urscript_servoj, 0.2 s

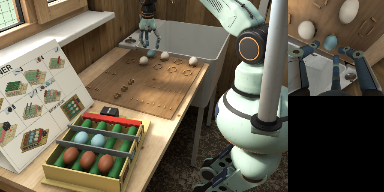R joints 31 50 65 4 59 -33, 536 -329 80, 0 0 -100, 100 0 0, 41, tips 0 -55 147, 13 7 147, -13 8 147. Torso joints 291. Base. Camera -12 955 650, 34 -77 -55, -91 -41 0
servoj([0.5404, 0.8729, 1.1360, 0.0737, 1.0348, -0.5728])
rq_move(182)
set_thumb([0.000, -0.055, 0.147])
set_index([0.013, 0.007, 0.147])
set_middle([-0.013, 0.008, 0.147])
set_torso([0.291])
set_base([0.000, 0.000, 0.0000])

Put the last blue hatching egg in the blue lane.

servoj([0.5389, 0.8963, 1.1389, 0.0748, 1.0088, -0.5648])
rq_move(181)
set_index([0.014, 0.007, 0.147])
